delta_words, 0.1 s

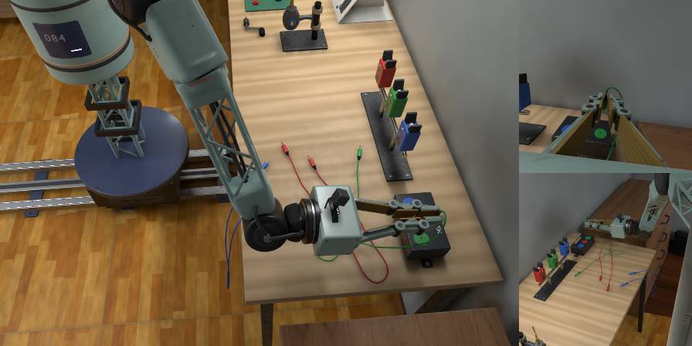R 330 766 411, 99 11 8, 8 0 -100, 10. Camera 920, -2 82 57, 100 2 0

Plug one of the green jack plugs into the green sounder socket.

R left 1 down 28 tipright 1 close 10
